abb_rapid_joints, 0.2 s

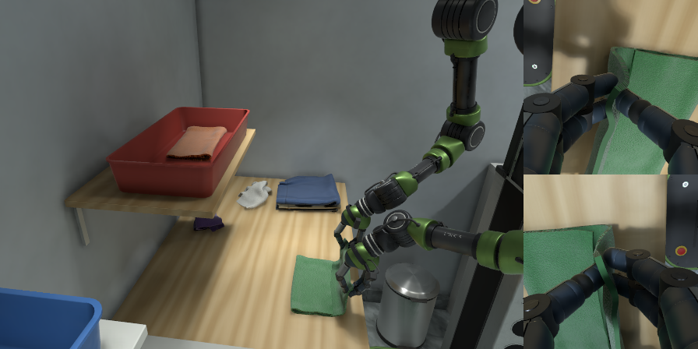R joints -39 -27 100 -50 -42 -109, 326 -114 89, 18 -1 -98, -98 5 -18, 0, tips 0 -8 145, 12 3 147, -12 3 147. L joints -46 -24 98 -52 -51 -101, 330 86 89, 19 1 -98, 98 11 19, 0, tips 0 9 145, 12 -3 146, -12 -4 147. Torso joints 803. Base. Camera 470 873 806, 12 -90 -43, -99 -14 0
T_ROB_R: MoveAbsJ [-39.4,-27.4,99.9,-50.1,-42.5,-108.8], vmax, fine, tool0;
T_ROB_R: g_MoveTo 0.0;
T_ROB_R: Set_thumb [0.0,-8.2,145.2];
T_ROB_R: Set_index [11.5,2.8,146.8];
T_ROB_R: Set_middle [-11.5,3.3,146.8];
T_ROB_L: MoveAbsJ [-46.2,-23.8,97.7,-52.3,-50.7,-101.1], vmax, fine, tool0;
T_ROB_L: g_MoveTo 0.0;
T_ROB_L: Set_thumb [0.0,8.7,145.1];
T_ROB_L: Set_index [11.5,-2.9,146.5];
T_ROB_L: Set_middle [-11.5,-3.5,146.7];
Set_torso [802.5];
Set_base [0.0,0.0,0.0];

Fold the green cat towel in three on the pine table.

T_ROB_R: MoveAbsJ [-29.3,-21.3,99.3,-29.2,-45.5,-133.8], vmax, fine, tool0;
T_ROB_R: g_MoveTo 0.6;
T_ROB_R: Set_thumb [0.0,23.6,124.3];
T_ROB_R: Set_index [11.5,-23.4,130.3];
T_ROB_R: Set_middle [-11.5,-23.1,131.0];
T_ROB_L: MoveAbsJ [-35.6,-17.9,96.8,-34.4,-51.8,-123.3], vmax, fine, tool0;
T_ROB_L: Set_thumb [0.0,-23.8,123.5];
T_ROB_L: Set_index [11.5,23.1,131.0];
T_ROB_L: Set_middle [-11.5,22.7,130.8];
Set_base [0.1,-0.1,0.0];
